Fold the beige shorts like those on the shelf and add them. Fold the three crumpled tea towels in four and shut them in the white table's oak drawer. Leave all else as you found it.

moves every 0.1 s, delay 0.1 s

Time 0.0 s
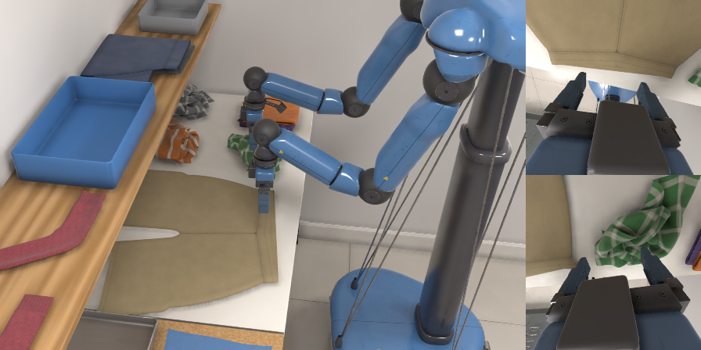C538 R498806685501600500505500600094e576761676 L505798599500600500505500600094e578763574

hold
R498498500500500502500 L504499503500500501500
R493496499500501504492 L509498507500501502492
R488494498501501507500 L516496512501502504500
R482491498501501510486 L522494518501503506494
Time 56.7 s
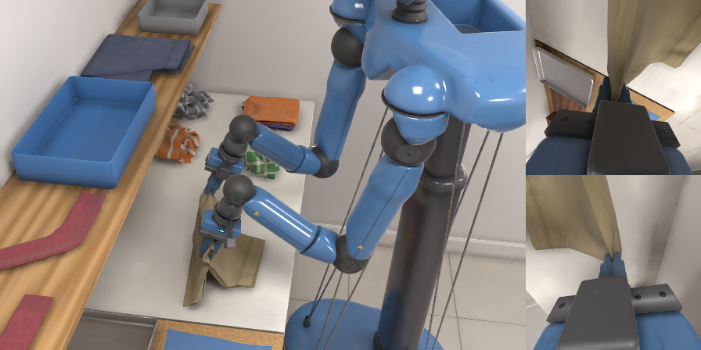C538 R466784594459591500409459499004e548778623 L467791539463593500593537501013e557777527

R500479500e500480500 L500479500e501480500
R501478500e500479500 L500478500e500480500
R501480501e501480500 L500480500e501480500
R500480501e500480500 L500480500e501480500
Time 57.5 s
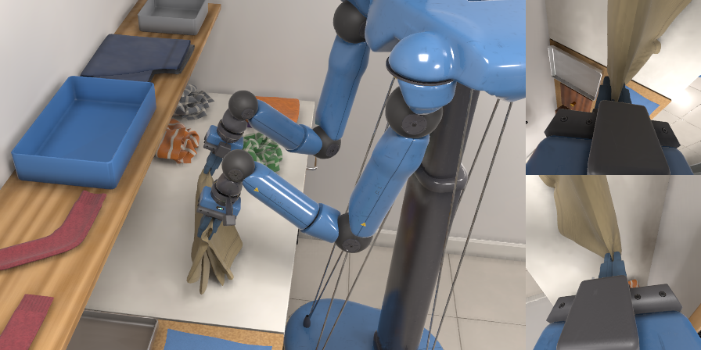C538 R466766594459591500409459499004e548760623 L467774539463593500593537501013e557759527

R501479500e501480500 L500479500e501480500
R501479501e501480500 L501479500e501480500
R500480501e501480500 L501480500e501480500
R500480500e500480500 L500479500e501480500
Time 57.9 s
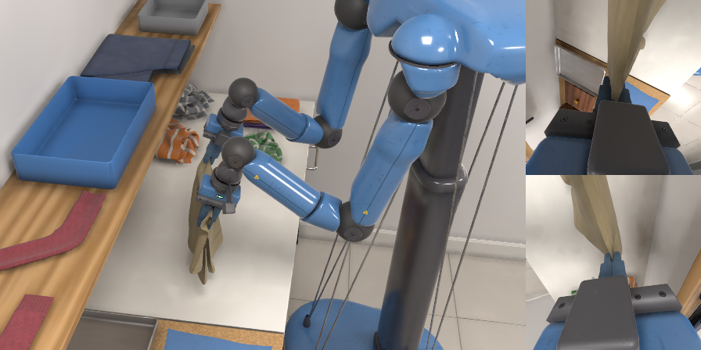C538 R466757594459591500409459499004e548751623 L467765539463593500593537501013e557750527

R501480500e500480500 L500479500e501480500
R501480500e501480500 L500480499e501480500
R500479500e500480500 L501479500e501480500
R500480500e501480500 L501481500e502480500
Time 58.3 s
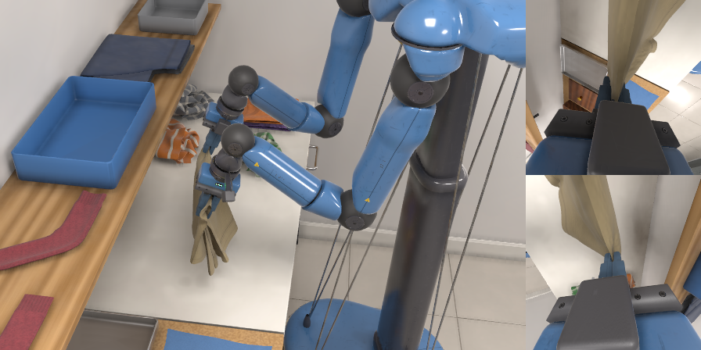C538 R466750594459591500409459499004e548745623 L467757539463593500593537501013e557743527

R500484501e503480502 L500485500e504480499
R501490501e504486502 L500490500e503486499
Re502494501 L501494500e502494500
L501498500
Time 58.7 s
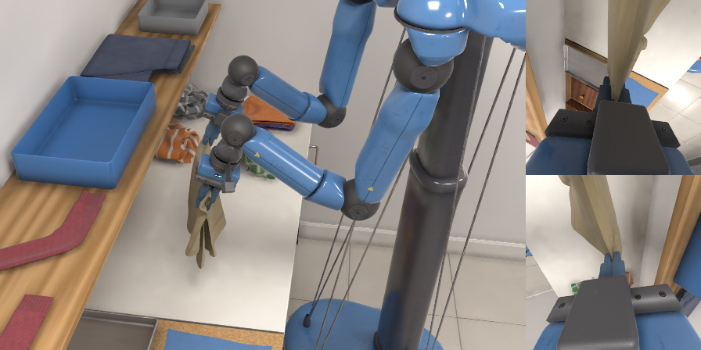C538 R466744594459591500409459499004e549737624 L467752539463593500593537501013e558735527

hold
hold
R500498500
hold
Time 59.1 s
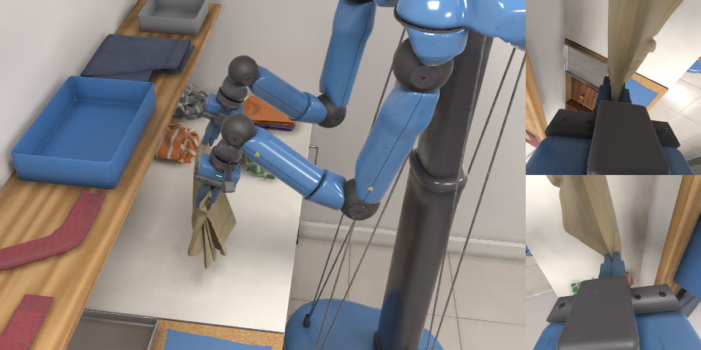C538 R466744594459591500409459499004e549736624 L467752539463593500593537501013e558735527

hold
hold
R500493500500500502500 L500492499500500502500
R499485500500499504500 L499485499500499504500
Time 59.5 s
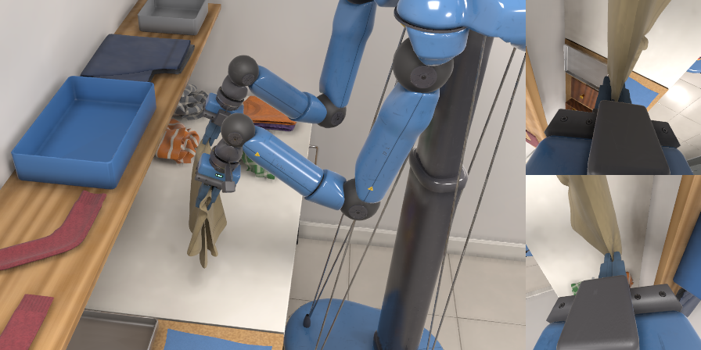C538 R466743594458591500409458499004e549736624 L467750539462592500592538501013e558735527

R498476500500499506500 L499476499499498506500
R496469499500498508500 L499469499499498508500
R495465499499498509500 L498465499499498510500
R495463499499498510500 L498463499499498510500
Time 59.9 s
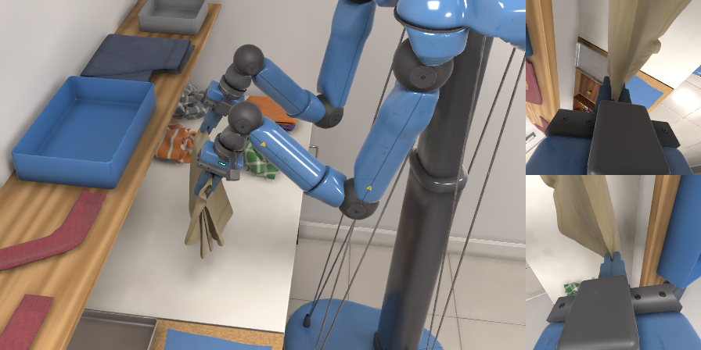C538 R465733593450587498413450497004e547736622 L466740538454589498588546503012e558735528

R494462498500497510500 L498462498499498510500
R493461497500497510500 L498461497499498511500
R493462497499498510500 L498462497499498511500
R493462497499498511500 L498463497500497510500
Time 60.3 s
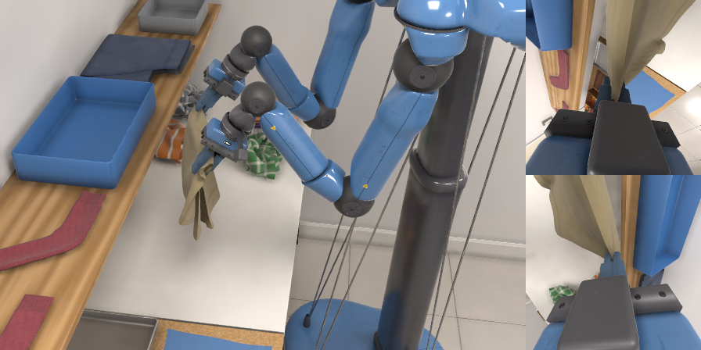C538 R462716592438578495422438495004e541735619 L466724538440580495580560505012e555734529

R492462497500498511500 L498463497500497510500
R492463498500498510500 L497462497499498510500
R492463497499498510500 L496462497498499510500
R491463497498498510500 L496463496498499510500
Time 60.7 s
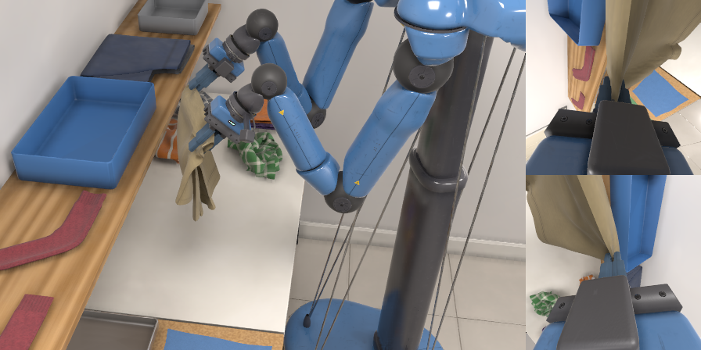C538 R458698591426567492434425493004e532731613 L464705536428569492569572507012e548732531

R490463496499499509500 L494463496499498511500
R489463495499499509500 L492463495499498511500
R488463494499499510500 L491463494498499510500
R487463494499499510500 L491463494498499510500
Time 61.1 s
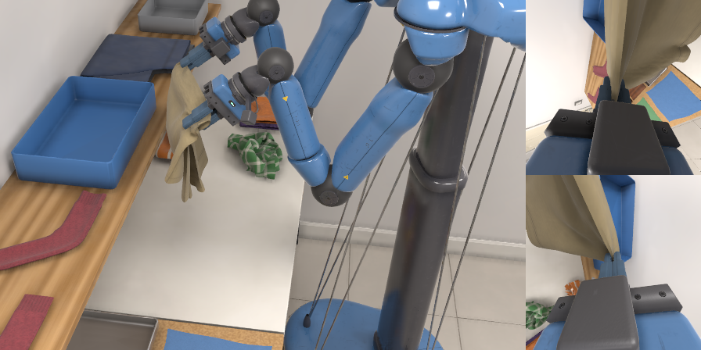C538 R454684589419557489443418493004e525727609 L461691534420558489558581507012e543730532

R487464494498499509500 L490463494498499510500
R487464494498499509500 L489464494499499511500
R487466495499499509500 L488466494499499510500
R488469495499499509500 L490469494499499509500
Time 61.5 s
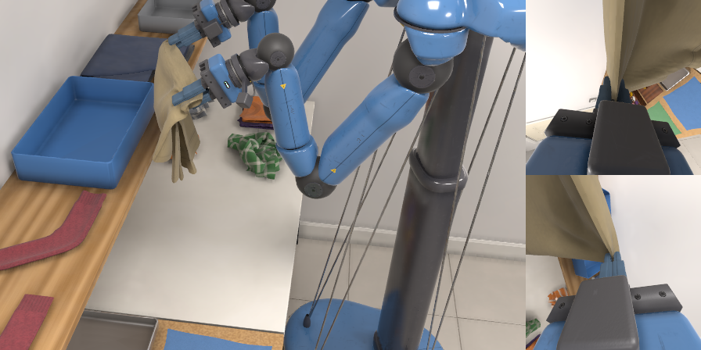C538 R447666586411544486456410494004e514719602 L456674532411544487544590507012e532724534

R491476495499499507500 L492476495499499507500
R494483497500499505500 L495484496499499505500
R497491499 L498491498
hold
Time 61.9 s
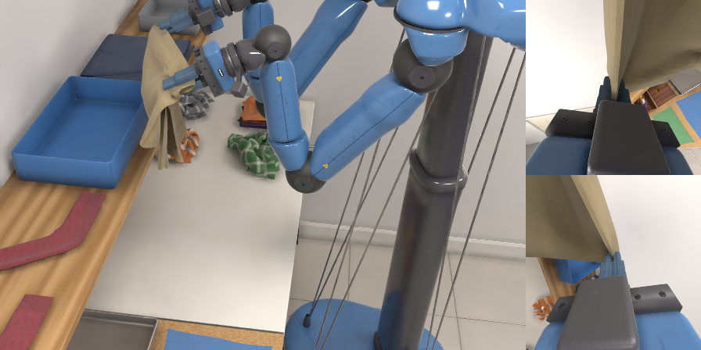C538 R444659584409538485463407494004e510716600 L453667530409538485537593506012e528721534

R501499501
hold
L501499500
hold
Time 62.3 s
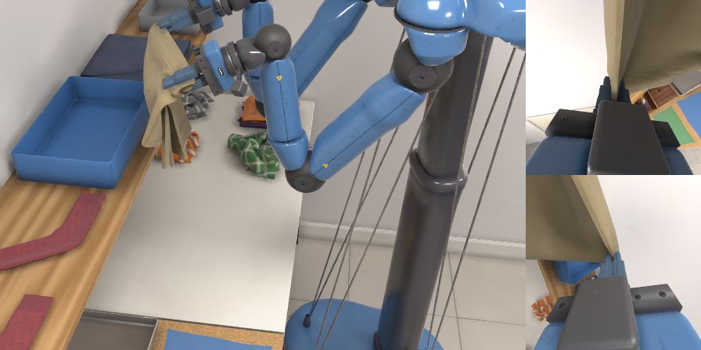C538 R444659584409538485463407494004e510715600 L453666530409538485537593506012e528721534

hold
hold
hold
hold
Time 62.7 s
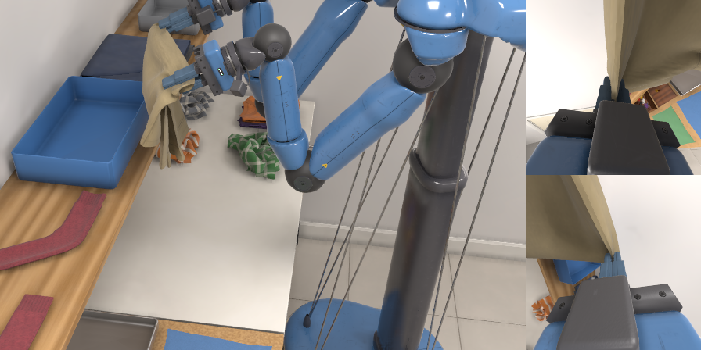C538 R444659584409538485463407494004e510715600 L453666530409538485537593506012e528721534

hold
hold
hold
hold
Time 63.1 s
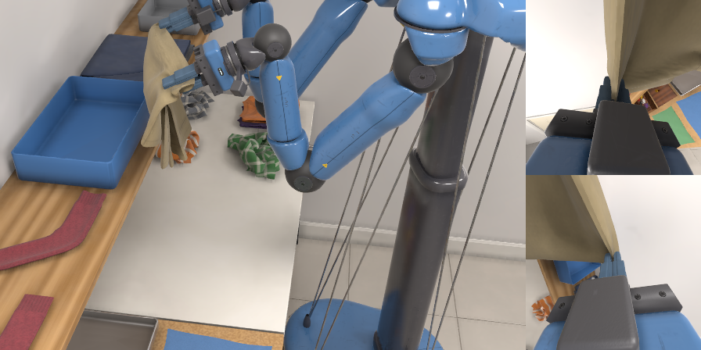C538 R444659584409538485463407494004e510715600 L453666530409538485537593506012e528721534

hold
hold
hold
B500498499
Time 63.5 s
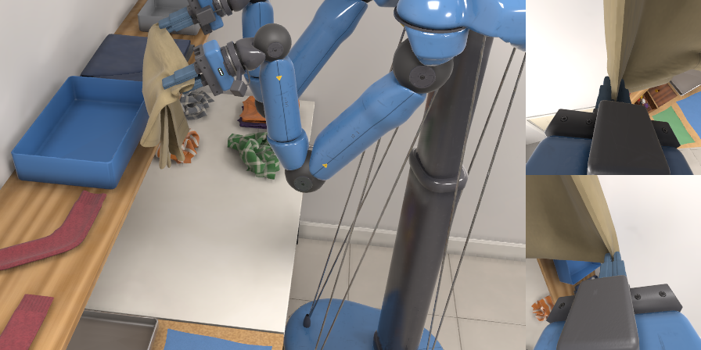C538 R444659584409538485463407494004e510715600 L453666530409538485537593506012e528721534

B499491496
B498483491
B498474487
B497467483
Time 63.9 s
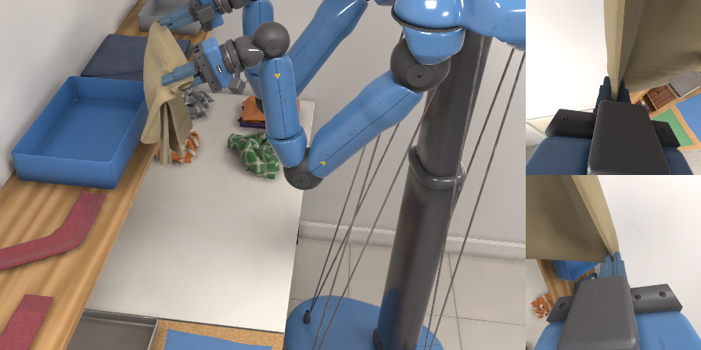C538 R444659592408538487463407494004e510715609 L451667538408538488537593506012e526721542

B496460479
B495454476
B495450475
B494447473
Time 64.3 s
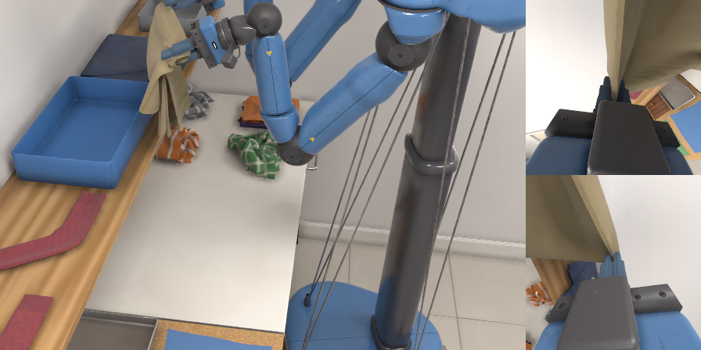C538 R444659624408538493462407497004e511715634 L447666569408538494538593503012e523721567

B494446472
B494446472
B494446472
B494447473
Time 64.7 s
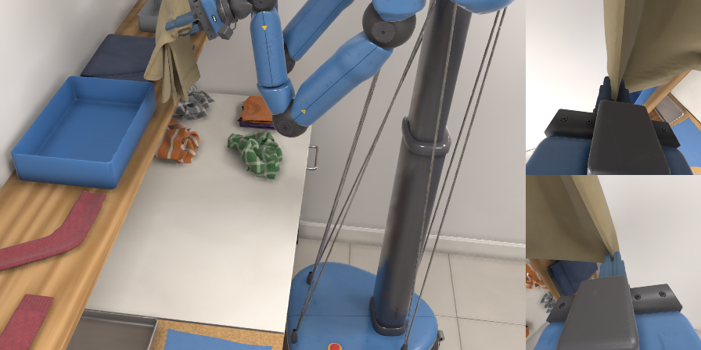C538 R448659661407538501462407501004e516715665 L446666606407538502538593499012e521721597

B495451474
B496456477
B496461480
B497468483
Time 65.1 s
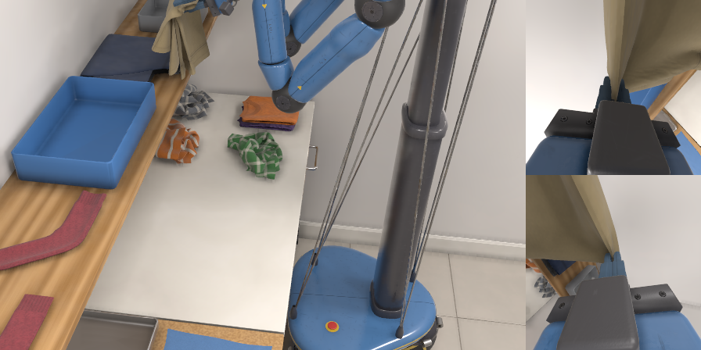C538 R453659692408538508462407503004e521715690 L448666638408538508537593496012e522721622

B498476487
B499483491
B499491496
hold
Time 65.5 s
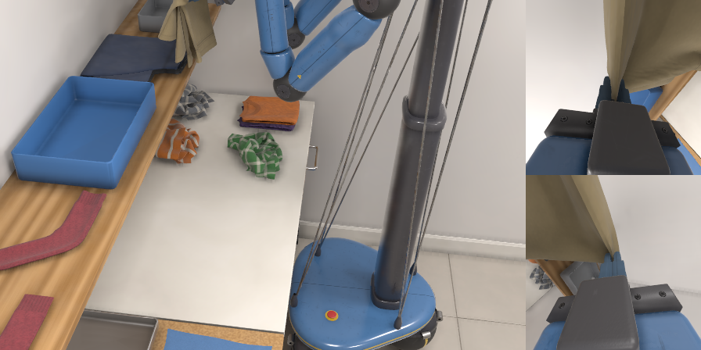C538 R456659704408538511462407505004e524715700 L449666650408538511537593495012e522721632

hold
hold
hold
hold
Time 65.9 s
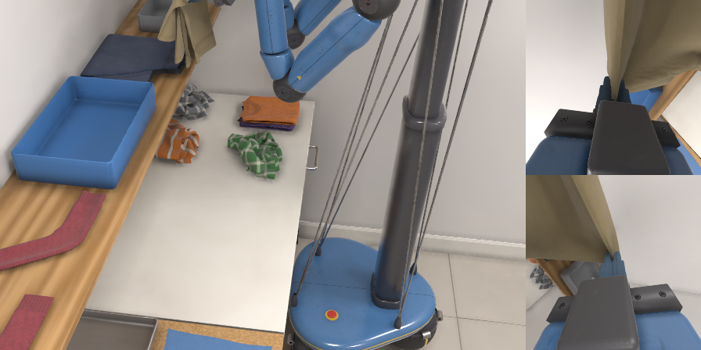C538 R456659702408538511462407504004e524715700 L449666647408538511537593496012e522721632

hold
hold
hold
hold
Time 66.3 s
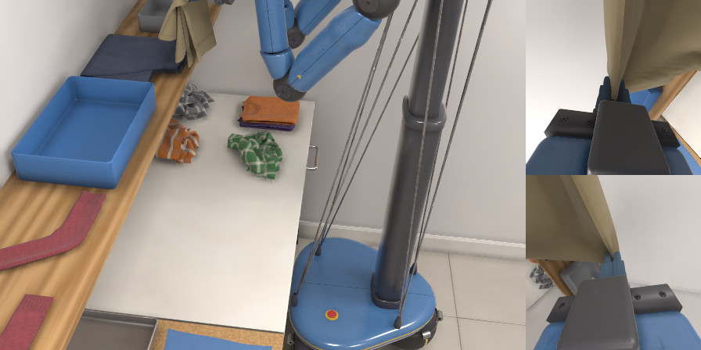C538 R456659704408538511462407504004e524715700 L449666649408538511537593496012e522721632

R500499498500500500500
hold
hold
hold
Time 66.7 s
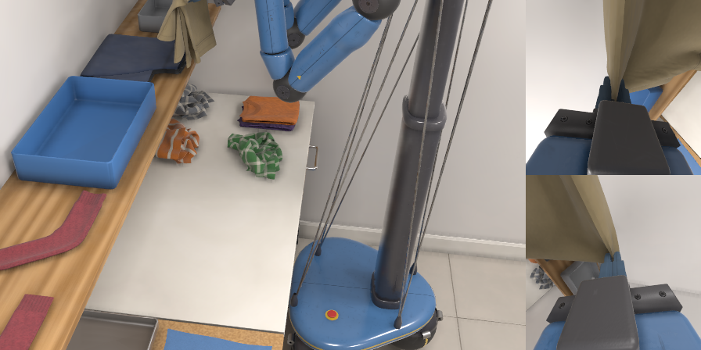C538 R456659703408538511462408504004e524715700 L449666648408538511537593496012e522721632

hold
hold
hold
hold
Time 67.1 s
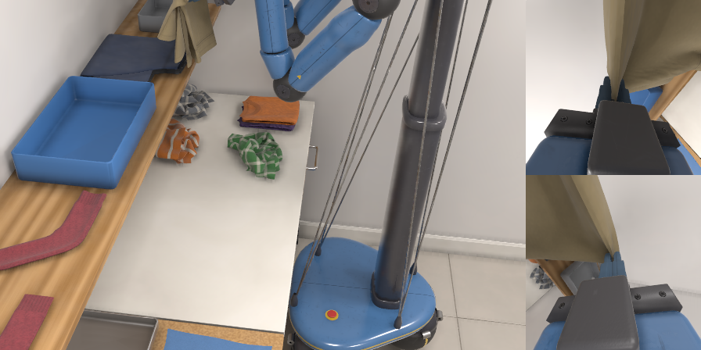C538 R456659703408538510462408504004e524715700 L449666649408538511537593496012e522721632

hold
R502501501 L501500500500500500500
R504506502500500499500 L504505501500500499500
R507512502500500498500 L508512502500500497500
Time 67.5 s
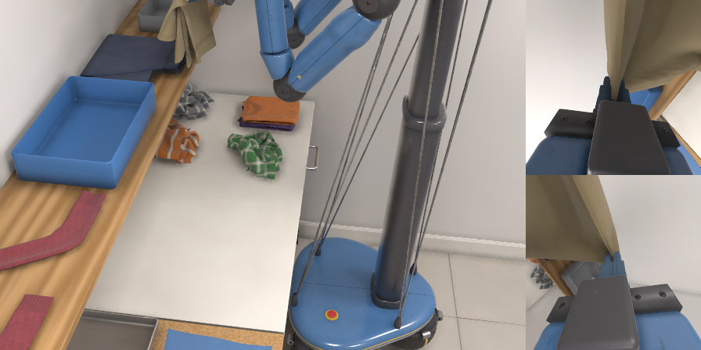C538 R456660703408539510461408504004e524716700 L450667649408538511538592496012e523722632

R511521503500501496500 L513520503499501495500
R514528504499501495500 L516526503499501494500
R515532504499501494500 L516531503499501493500
R514534505500501494500 L516533503499501492500
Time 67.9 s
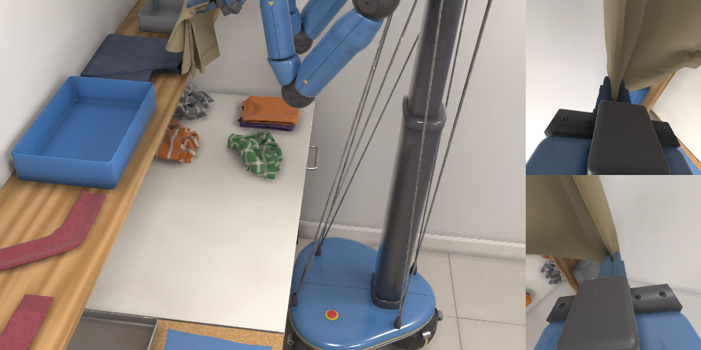C538 R461672704412545511455411506004e533723703 L455679650412547511546589494012e531726630

R511535505500501493500 L514533503499501492500
R508535505499501493500 L511533503499500492500
R505536505499501493500 L508535503499500492500
R503537504499501492500 L506536503499501491500
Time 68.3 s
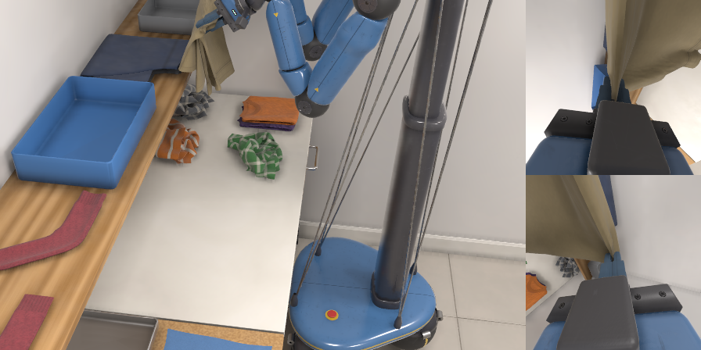C538 R465685706416553511447415507004e542728706 L460692651418556511555583493012e538730627

R502538504499500491500 L505536503499501491500
R502537504499500491500 L505535502499500491500
R503531504499500492500 L504529502499500491500
R502523503499500492500 L503521502499500492500
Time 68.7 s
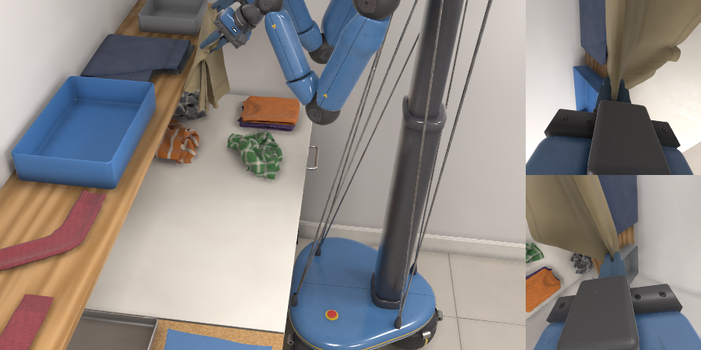C538 R466702708424564510437423508004e551732709 L462708653426566510566575491011e545733622

R499515503500501494500 L501511502499500494500
R496510503500501496500 L497505502500500496500
R491507503500500497500 L492502502500500497500
R486506504500500497500 L489501502500500497500
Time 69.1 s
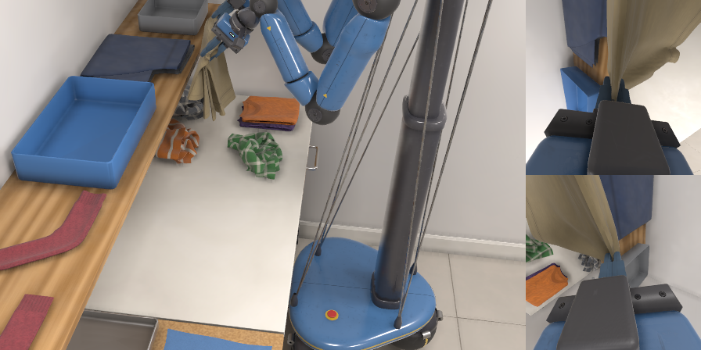C538 R465709709430570509430429509004e552733710 L461713654432573509572569491011e543733623

R482505504500500497500 L486501502500500497500
R478504504500500497500 L482501502500500497500
R474504504500501497500 L478501502500500497500
R470503504500501497500 L475500502500500498500
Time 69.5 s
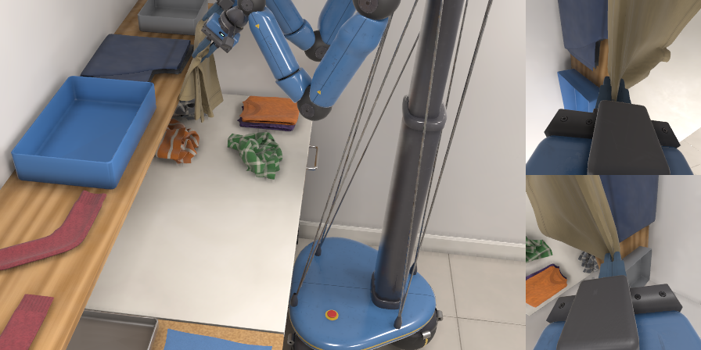C538 R456711710433574509427433510004e546730711 L454714655436576509575565490011e537730625

R466502504500500498500 L472499501500500498500
R464501504500500498500 L470499501500500497500
R464500504500500498500 L470499502500500497500
R466499504500501498500 L471498502500501498500
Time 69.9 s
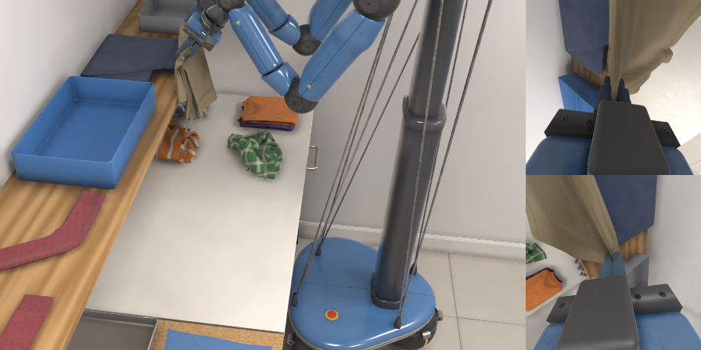C538 R443713712436576508424435510004e538726711 L443715656439579508578562490011e530727627

R472499504 L476498500
R480499503501500499500 L483498499500500499500
R489498502 L491497499
hold
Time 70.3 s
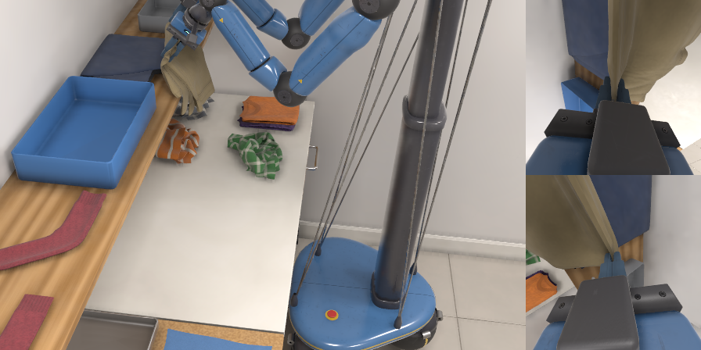C538 R432713713438578508422438510004e528720711 L434715657441580508580560489011e522722628

hold
hold
hold
hold
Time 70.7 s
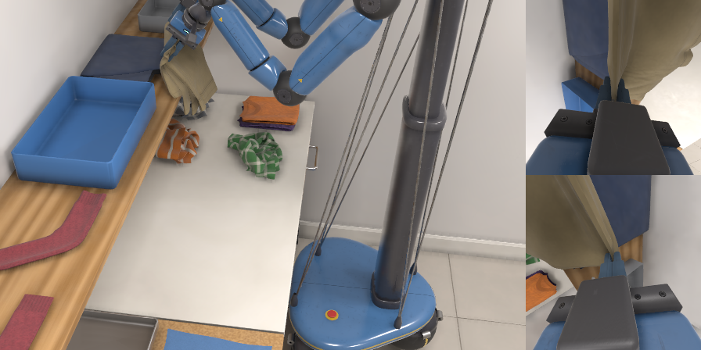C538 R432713713438578508423438510004e528720711 L434715657441580508579560489011e522722628

hold
hold
hold
hold
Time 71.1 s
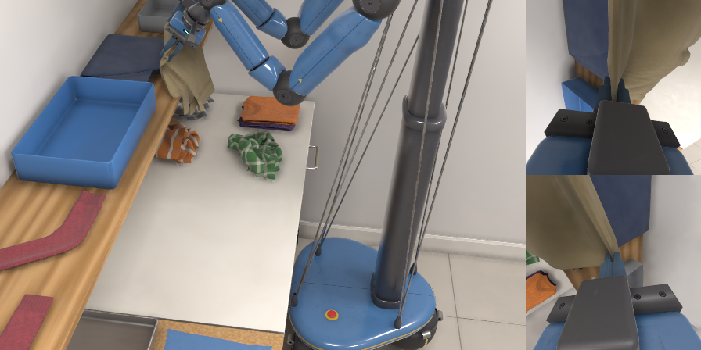C538 R432713713438578508422438510004e528720711 L434715657441580508579560489011e522722628

hold
hold
hold
hold
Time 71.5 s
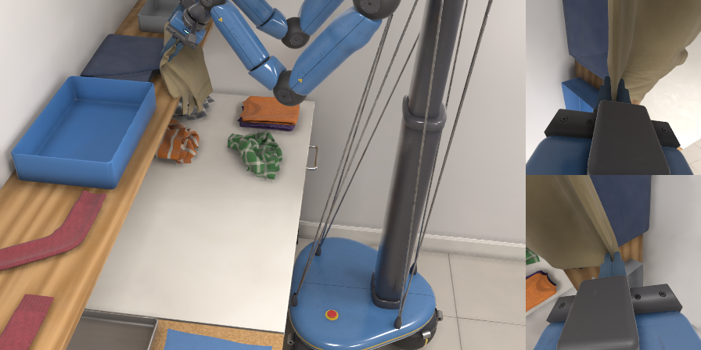C538 R432713713438578508422438510004e528720711 L434715657441580508579560489011e522722628

hold
hold
hold
hold
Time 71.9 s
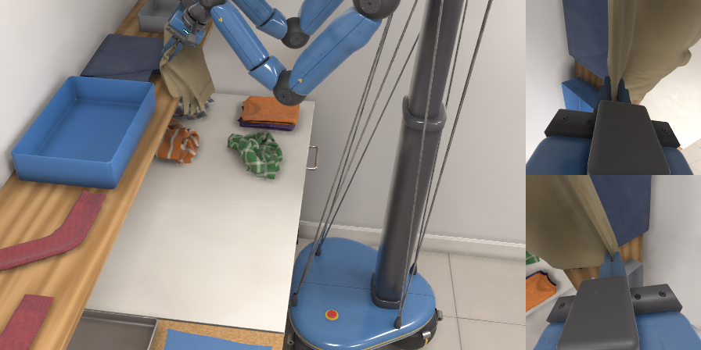C538 R432713713438578508422438510004e528720711 L434715657441580508579560489011e522722628

hold
hold
hold
hold
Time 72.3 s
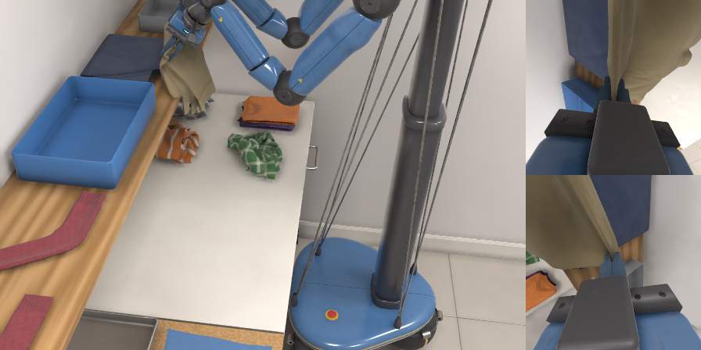C538 R432713713438578508422438510004e528720711 L434715657441580508579560489011e522722628

hold
hold
hold
hold
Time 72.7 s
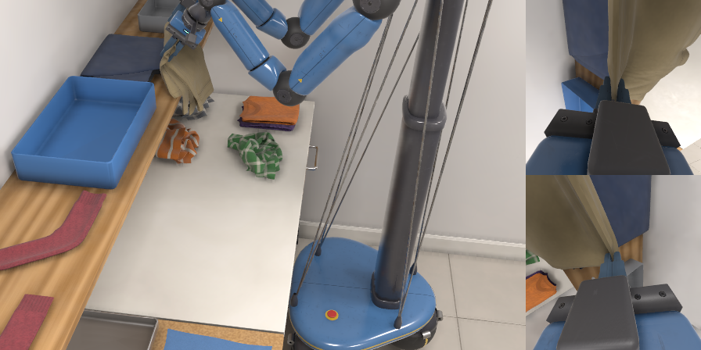C538 R432713713438578508422438510004e528720711 L434715657441580508579560489011e522722628

hold
hold
hold
hold
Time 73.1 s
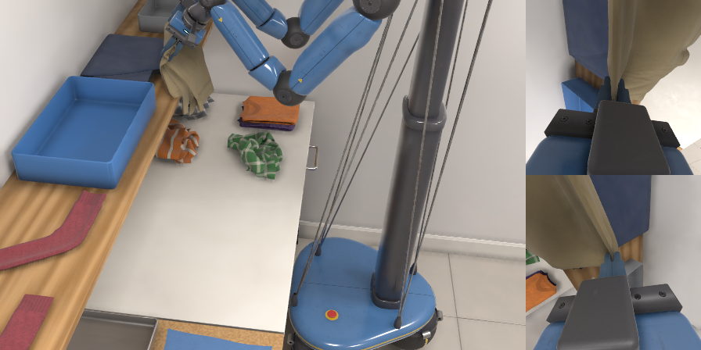C538 R432713713438578508422438510004e528720711 L434715657441580508579560489011e522722628

hold
hold
hold
hold
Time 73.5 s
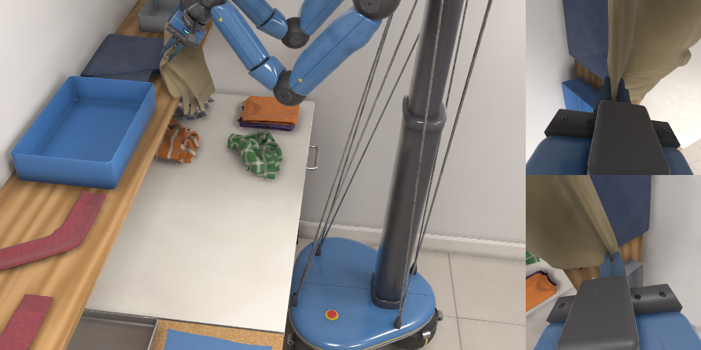C538 R432713713438578508422438510004e528720711 L434715657441580508579560489011e522722628

hold
hold
hold
hold
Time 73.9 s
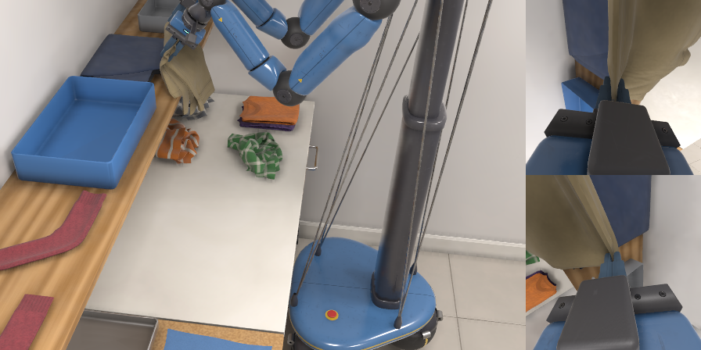C538 R432713713438578508422438510004e528720711 L434715657441580508579560489011e522722628

hold
R494498502 L494498499
R488499503 L489498501500500499500
R481500503500501499500 L483499502500500498500
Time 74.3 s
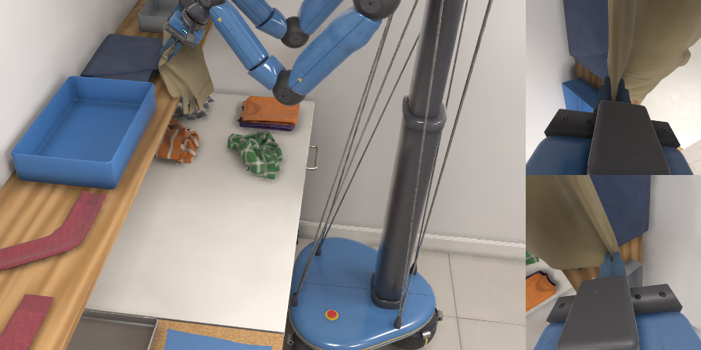C538 R431713713438578508423438510004e528720711 L432715657441580508580560489011e522722628

R476501504 L477500503500500498500
R473500504 L473500503500500498500
R472501504500500499500 L473500504500500498500
R473501503 L474499504500500497500
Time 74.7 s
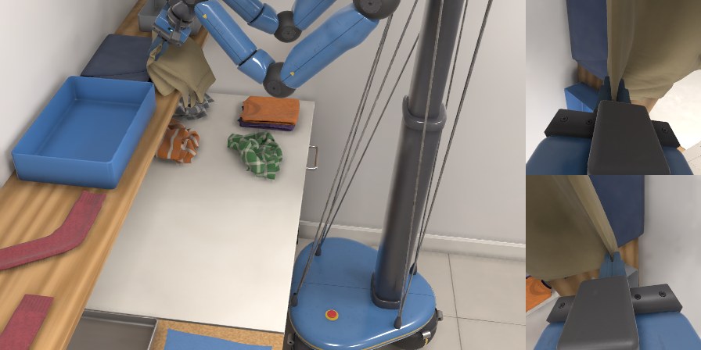C538 R421714714440579508421439511004e522716712 L423716659444583508582556489011e515717630

R475501503500500499500 L475499504500500497500
R476502503 L476500503500500498500
R477502502500500499500 L477501503500500498500
R479503502 L479502503499500497500
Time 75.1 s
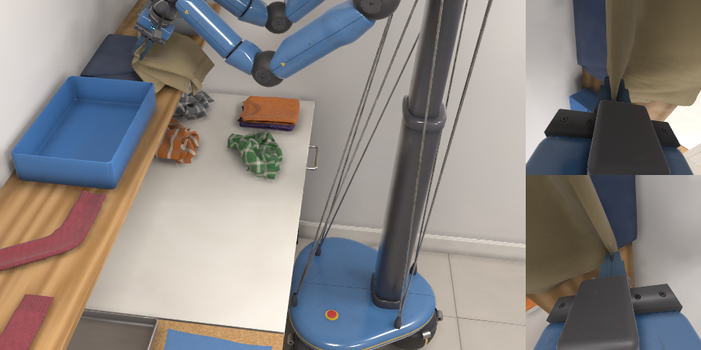C538 R409716716442581507420441510004e513707713 L411716661448585507585552489011e505707632

R480503502 L480502503500500497500
R480504502 L481503502500500498500
R481504503 L482503502500500498500
R483505503 L482503502500501497500
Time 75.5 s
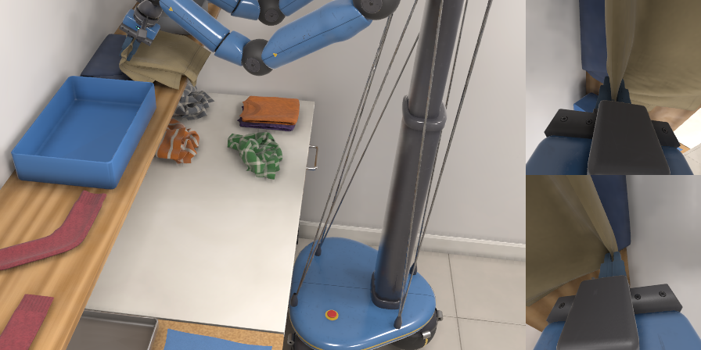C538 R401717716442581507420442510004e509702713 L403718662451587506586549489011e500701633

R484505502 L483503502500500497500
R485506502 L485504502500500498500
R487505502 L487504502500500498500
R491504502 L490503501
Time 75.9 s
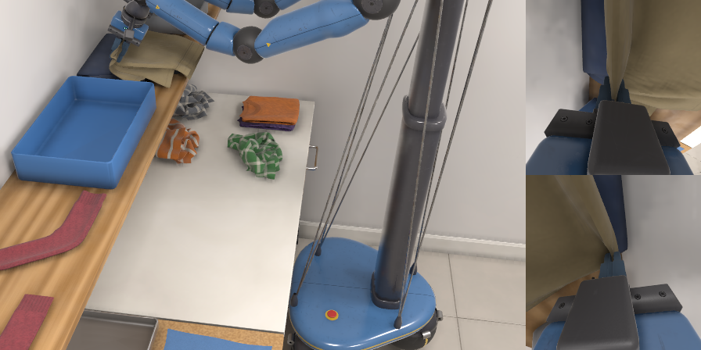C538 R394720717442581507420442510004e505696714 L396720663455589506589545488011e495693634

R494502501 L494501500500500499500
L498500500
hold
R500499500
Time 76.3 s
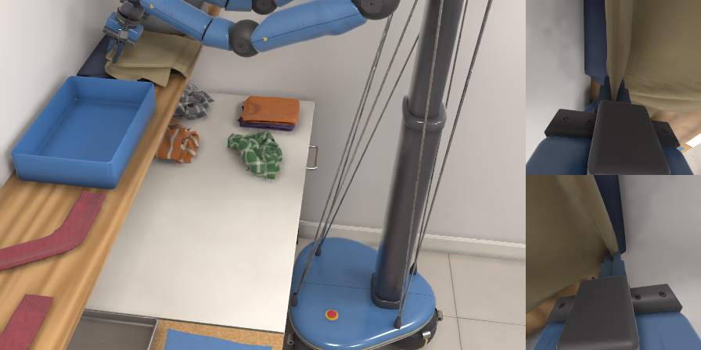C538 R392721718442581507420441510004e503694714 L394721663457590506589544488011e492688634

L500500500
hold
hold
R498501500 L498499500
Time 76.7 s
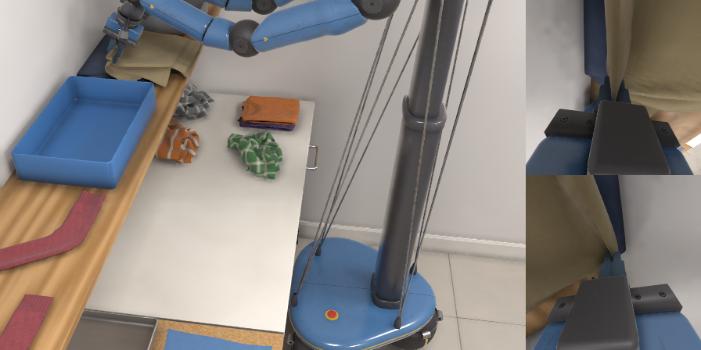C538 R392721718442581507420441510004e503693714 L394721663457590506589544488011e492688634

R497501500 L497500500
R495501501500501501500 L495500500500500499500
R493502501 L493501500500500498500
R492503501501500501500 L492501500500500498500
